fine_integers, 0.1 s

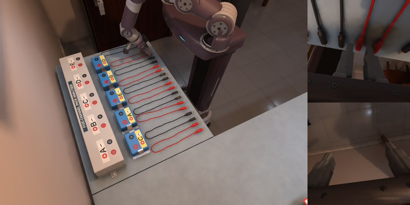R 399 -504 126, 0 0 -100, 0 100 0, 94. L 246 -118 33, -51 1 -86, 1 -100 -1, 22. Base. Camera 613 705 870, -24 -49 -84, -90 44 0
39855,-50393,12566,1,-31399,-24,9400,24629,-11796,3265,-30181,-201,8304,2216,0,0,0

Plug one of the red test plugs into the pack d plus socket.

39826,-50404,12562,-1,-31406,-14,9400,24632,-11805,2332,-29804,-63,9482,2216,-17,17,0
